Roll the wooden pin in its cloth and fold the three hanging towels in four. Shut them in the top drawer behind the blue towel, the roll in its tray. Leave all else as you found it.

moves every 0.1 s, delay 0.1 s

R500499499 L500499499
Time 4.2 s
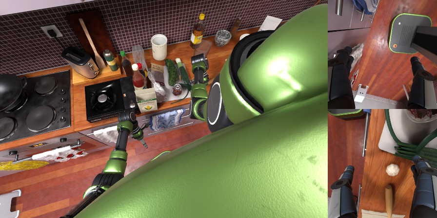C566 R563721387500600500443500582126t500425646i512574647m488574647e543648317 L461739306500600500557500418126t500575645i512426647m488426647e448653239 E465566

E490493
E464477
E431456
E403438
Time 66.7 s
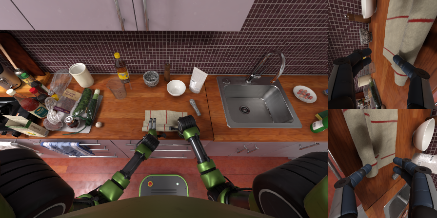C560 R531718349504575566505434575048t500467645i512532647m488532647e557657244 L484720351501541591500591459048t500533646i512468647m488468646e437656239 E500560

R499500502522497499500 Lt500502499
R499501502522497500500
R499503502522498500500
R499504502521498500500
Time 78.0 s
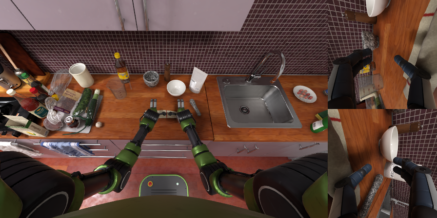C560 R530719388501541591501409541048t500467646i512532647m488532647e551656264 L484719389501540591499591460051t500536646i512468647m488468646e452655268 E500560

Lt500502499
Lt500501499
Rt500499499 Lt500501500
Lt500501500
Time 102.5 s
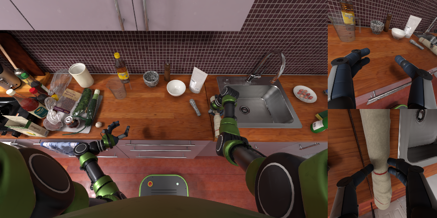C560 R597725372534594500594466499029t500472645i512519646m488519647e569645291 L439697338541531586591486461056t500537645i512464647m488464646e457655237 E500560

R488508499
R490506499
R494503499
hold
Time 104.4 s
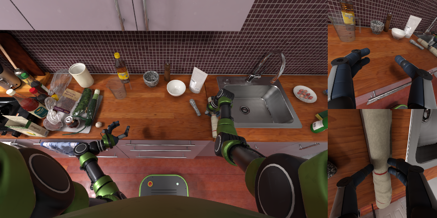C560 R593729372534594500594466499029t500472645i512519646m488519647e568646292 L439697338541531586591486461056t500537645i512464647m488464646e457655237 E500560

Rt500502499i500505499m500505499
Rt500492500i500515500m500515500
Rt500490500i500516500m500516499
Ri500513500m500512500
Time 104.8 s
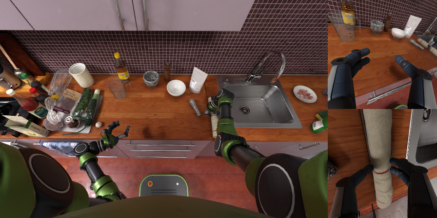C560 R593729372534594500594466499042t500469645i512528646m488528647e568646292 L439697338541531586591486461056t500537645i512464647m488464646e457655237 E500560

Ri500506500
Ri500502500
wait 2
R500495499
R500490499
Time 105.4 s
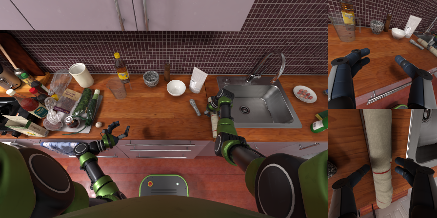C560 R593729372534594500594466499056t500463645i512536646m488536646e568646292 L439697338541531586591486461056t500537645i512464647m488464646e457655237 E500560

R500483499
R499478498
R498476497
R497475496
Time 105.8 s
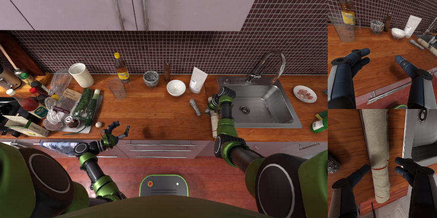C560 R593724372534594500594466499056t500463645i512536646m488536646e567646290 L439697338541531586591486461056t500537645i512464647m488464646e457655237 E500560

R496477493504498502500
R495479490508496505500
R493482486513495508500
R491484484515494509500
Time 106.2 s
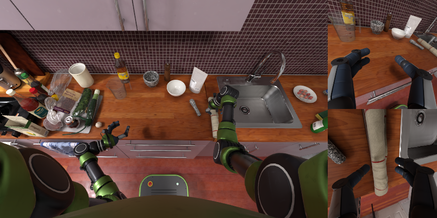C560 R591716370531595506595469500056t500463645i512536646m488536646e566649285 L440697338541531586591486461056t500537645i512464647m488464646e457655237 E500560

R489486482517493510500
R489487481517493510500
R489487481517493510500
R489487481517493510500
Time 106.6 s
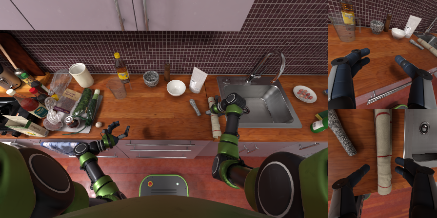C560 R587711364517594529598481503056t500463645i512536646m488536646e563655268 L439697338541531586591486461056t500537645i512464647m488464646e457655238 E500560

R489488481518493510500
R488489480518493510500
R488489480518493510500
R487489480518493510500
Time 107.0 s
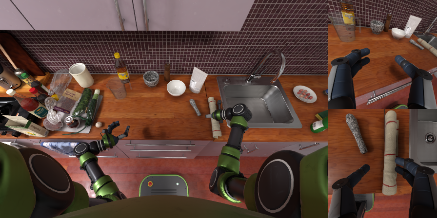C560 R583708359505588547599490507056t500463645i512536646m488536646e560656258 L439697338541531586591486461056t500537645i512464647m488464646e457655238 E500560

R486489480518493510500
R485490479517493510500
R484490479517493510500
R483490478517493510500
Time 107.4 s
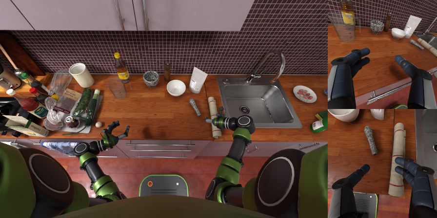C560 R578704353491577564599500515056t500463645i512536646m488536646e555657248 L439697338541531586591486461056t500537645i512464647m488464646e457655238 E500560

R483491478518493510500
R483491479518493510500
R483491479518493511500
R483491479517493511500
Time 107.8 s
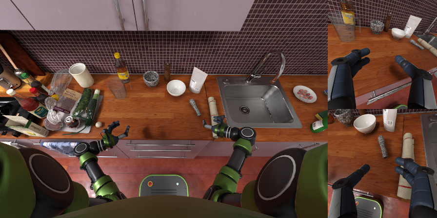C560 R572701347477560577597507523056t500463645i512536646m488536646e549656242 L440697338541531586591486461056t500537645i512464647m488464646e457655238 E500560

R483491479517493510500
R483491479517493510500
R486493482515494508500
R489495486512495507500
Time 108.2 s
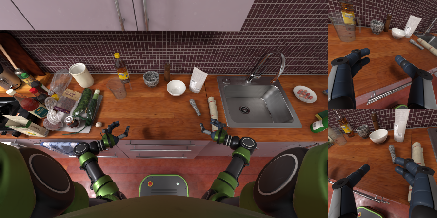C560 R566697340465540584593513533056t500463645i512536646m488536646e545656238 L440697338541531586591486461056t500537645i512464647m488464646e457655238 E500560

R493496492
R497498496
R499499498
hold
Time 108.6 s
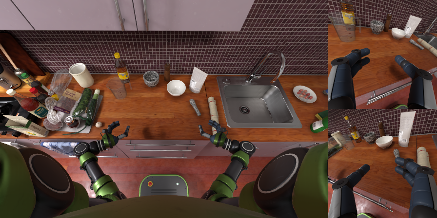C560 R563696338460532586592514537056t500463645i512536646m488536646e544655238 L440697338541531586591486461056t500537645i512464647m488464646e457655238 E500560

hold
B499502500
B496509500
B491518500
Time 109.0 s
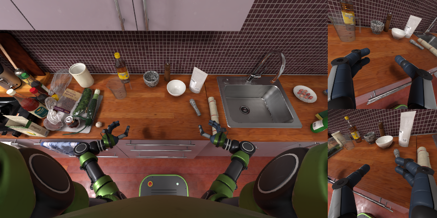C560 R563696337460532586592514537056t500463645i512536646m488536646e544655237 L439697338541531586591487461056t500537645i512464647m488464646e457655238 E500560

B485527500
B481536501
B478544501
B475550501
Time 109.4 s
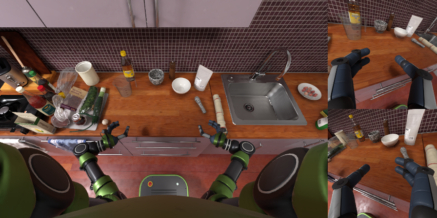C560 R562696337460532586592514538056t500463645i512536646m488536646e544655238 L438697338541531586591487461056t500537645i512464647m488464646e458655238 E500560

B472554500
B470557500
B470558501
B470558501
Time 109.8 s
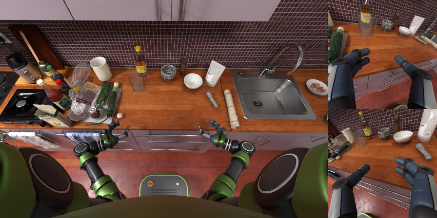C560 R563696337460532586592514537056t500463645i512536646m488536646e547655239 L440697338541531586591486461056t500537645i512464647m488464646e460655239 E500560

B470557501
B472555500
B474550500
B477544500
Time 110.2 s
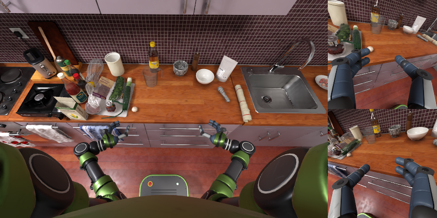C560 R564696338460532586592514537056t500463645i512536646m488536646e547655240 L440697338541531586591486461056t500537645i512464647m488464646e461655240 E500560

B481537501
B486529501
B490519500
B495510500
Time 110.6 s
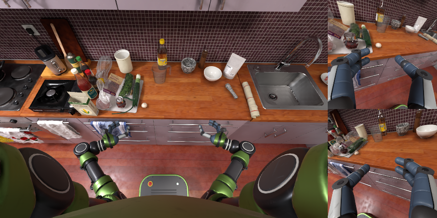C560 R564696338460532586592514537056t500463645i512536646m488536646e547656239 L441697339541531586591486461056t500537645i512464647m488464646e460655239 E500560

hold
B500503500
B500506500
B500510500
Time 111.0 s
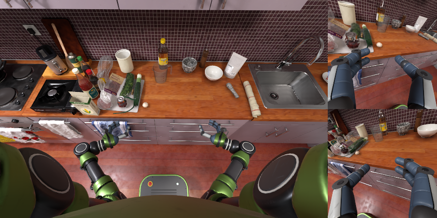C560 R563696337460532586592514537056t500463645i512536646m488536646e543655238 L439697338541531586591487461056t500537645i512464647m488464646e457655237 E500560

B500514500
B499518500
B499520500
B500523500
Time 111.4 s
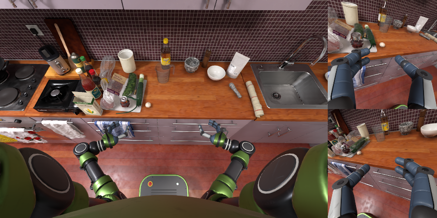C560 R563696337460532586592514537056t500463645i512536646m488536646e544655238 L439697338541531586591486461056t500537645i512464647m488464646e457655238 E500560

B500526500
B500529500
B500532500
B500536500
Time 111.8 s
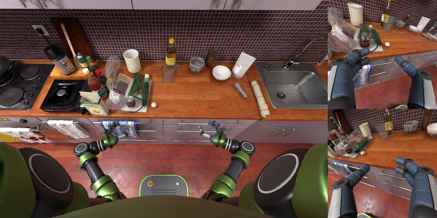C560 R563696337460532586592514537056t500463645i512536646m488536646e545655237 L439697338541531586591487461056t500537645i512464647m488464646e458655238 E500560

B500539500
B500541500
B500544500
B500547501
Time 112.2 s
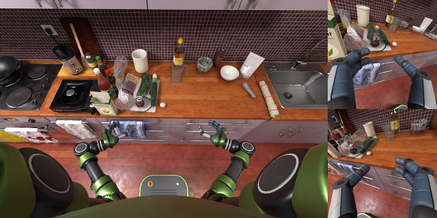C560 R563696338460532586592514537056t500463645i512536646m488536646e546655238 L440697338541531586591486461056t500537645i512464647m488464646e459655238 E500560

B500549501
B500551500
B500554500
B499556500
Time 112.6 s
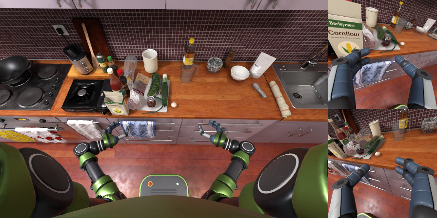C560 R563696337460532586592514537056t500463645i512536646m488536646e546655238 L439697338541531586591487461056t500537645i512464647m488464646e460655238 E500560

B499558500
B500560500
B500562500
B500563500
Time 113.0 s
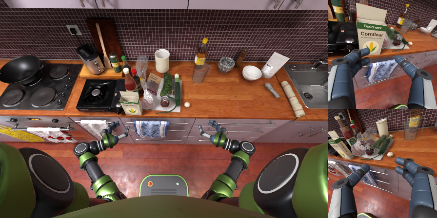C560 R563696338460532586592514537056t500463645i512536646m488536646e547655238 L439697338541531586591487461056t500537645i512464647m488464646e460655238 E500560

B500565500
B500566500
B499567500
B499568501
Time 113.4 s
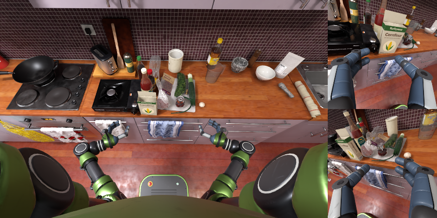C560 R563696337460532586592514537056t500463645i512536646m488536646e544655237 L439697338541531586591486461056t500537645i512464647m488464646e457655238 E500560

B500570501
B500570500
B500571500
B500571500
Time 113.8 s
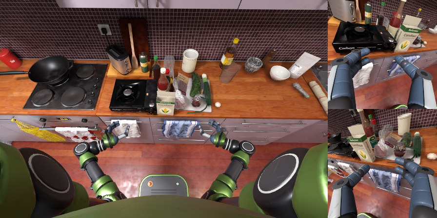C560 R563696338460532586592514537056t500463645i512536646m488536646e548655238 L440697338541531586591486461056t500537645i512464647m488464646e461655238 E500560

B500571500
B499571500
B499571501
B500571500
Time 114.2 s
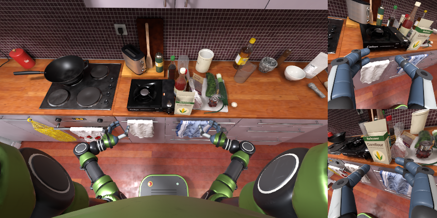C560 R563696337460532586592514537056t500463645i512536646m488536646e548655237 L440697338541531586591486461056t500537645i512464647m488464646e461655238 E500560

B500570500
B500570500
B500569501
B500568500
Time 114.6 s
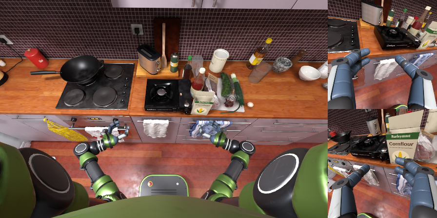C560 R563696337460532586592514537056t500463645i512536646m488536646e548655238 L440697338541531586591486461056t500537645i512464647m488464646e461655238 E500560

B499567500
B499566500
B500565500
B500563500
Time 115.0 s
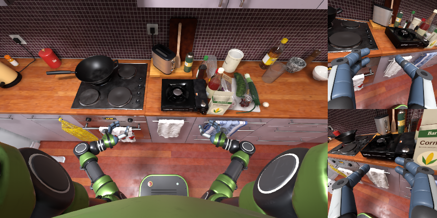C560 R564696338460532586592514537056t500463645i512536646m488536646e548655238 L440697338541531586591486461056t500537645i512464647m488464646e461655238 E500560

B500562500
B500560501
B500558500
B500555500
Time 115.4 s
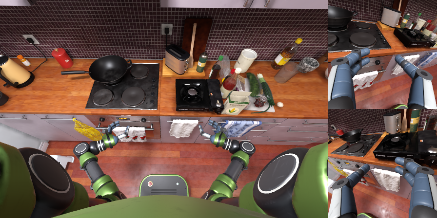C560 R564696337460532586592514537056t500463645i512536646m488536646e547655237 L440697338541531586591486461056t500537645i512464647m488464646e461655238 E500560

B499553500
B499551501
B500549500
B500546500
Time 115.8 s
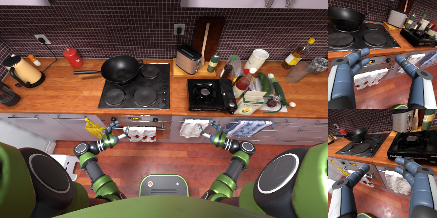C560 R564696338460532586592514537056t500463645i512536646m488536646e547655238 L440697338541531586591486461056t500537645i512464647m488464646e460655238 E500560

B500544500
B500541500
B500538500
B500535500
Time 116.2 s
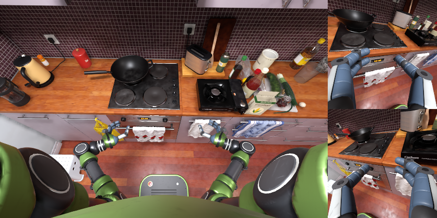C560 R564696337460532586592514537056t500463645i512536646m488536646e546655237 L440697338541531586591486461056t500537645i512464647m488464646e460655238 E500560

B500532500
B500529500
B500526500
B500523500
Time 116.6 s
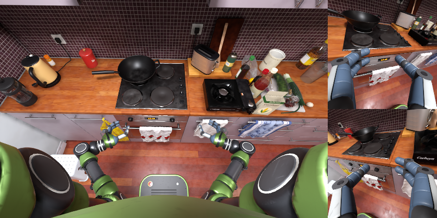C560 R564696337460532586592514537056t500463645i512536646m488536646e546655238 L440697338541531586591486461056t500537645i512464647m488464646e459655238 E500560

B500519500
B500516500
B500513500
B500510500
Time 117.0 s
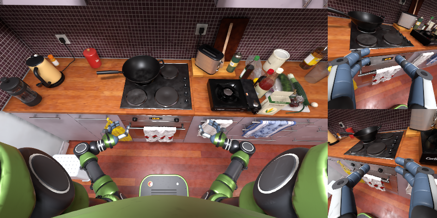C560 R564696337460532586592514537056t500463645i512536646m488536646e545655238 L440697338541531586591486461056t500537645i512464647m488464646e458655238 E500560

B500506500
hold
hold
hold
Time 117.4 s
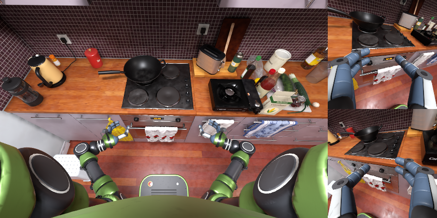C560 R564696337460532586592514537056t500463645i512536646m488536646e544655238 L440697338541531586591486461056t500537645i512464647m488464646e458655238 E500560

hold
R500502499 L500502499
R499505499e500506500 L499506499e500506500
R499509499e500511500 L499510499e500511500
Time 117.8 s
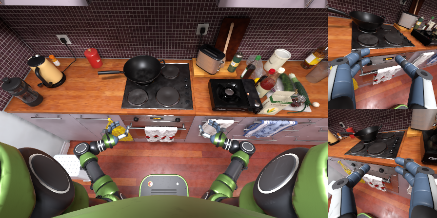C560 R563696337460532586592514537056t500463645i512536646m488536646e544655238 L439697338541531586591486461056t500537645i512464647m488464646e457655238 E500560

R500514499e500516500 L500514499e500516500
R500517499e500519500 L500517499e500519500
R500522499e500522500 L500521499e500522500
R500525499e500525500 L500525499e500525500
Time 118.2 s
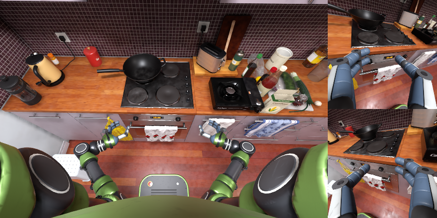C560 R563696337460532586592514537056t500463645i512536646m488536646e544655238 L440697338541531586591486461056t500537645i512464647m488464646e457654238 E500560

R500529499e501527501 L500529499e499527501
R500532499e501527501 L500532500e499527501
R500530500e501527501 L500530500e499527501
R500528500e501527501 L500528499e499527500
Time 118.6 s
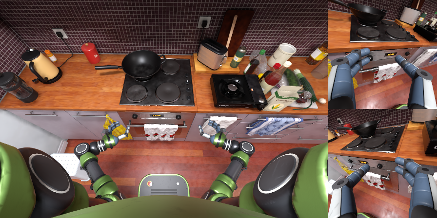C560 R563698337460532586592514537056t500463645i512536646m488536646e544656238 L440699338541531586591486461056t500537645i512464647m488464646e457655238 E500560

R500526500e500527500 L500526499e500527500
R500527499e500527500 L500527499e500527500
R500526499e500527500 L500526499e500527500
R500526499e500527500 L500526499e500527500
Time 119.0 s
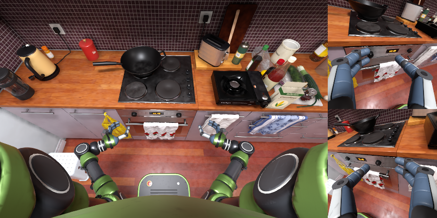C560 R563698338460532586592514537056t500463645i512536646m488536646e544654238 L439699338541531586591486461056t500537645i512464647m488464646e457654238 E500560

R500526499e500527500 L500526499e500527500
R500526499e500527500 L500526499e500527500
R500527499e500527500 L500527499e500527500
R500526499e500527500 L500526499e500527500
